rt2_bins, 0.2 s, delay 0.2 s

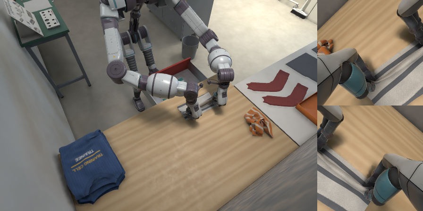R 801 -29 844, -42 -3 -91, 90 8 -42, 0, tips 20 36 153, 29 56 152, 5 57 152. L 808 174 844, -41 6 -91, -90 13 42, 0, tips 21 -42 152, 30 -59 154, 6 -56 152. Base. Camera 1301 -560 1971, -49 28 -83, 50 87 0

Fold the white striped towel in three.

0 127 128 130 128 128 128 255 128 128 128 128 128 128 128 128 128 128 128 129 128 128 128 255 128 128 128 128 128 128 128 128 128 128 128 128
